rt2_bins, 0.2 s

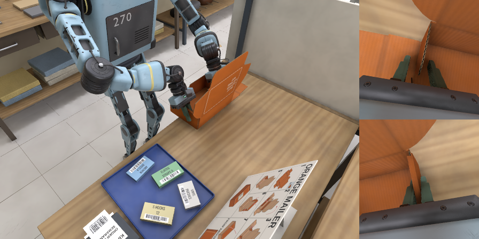R 496 -51 822, 50 -1 -86, -2 -100 0, 10. L 488 200 816, 51 -2 -86, -2 -100 2, 39. Base. Camera 965 -615 1582, -47 50 -73, 72 69 0

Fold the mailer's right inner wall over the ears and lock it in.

0 128 127 122 128 129 128 235 117 128 149 123 127 130 112 128 128 128
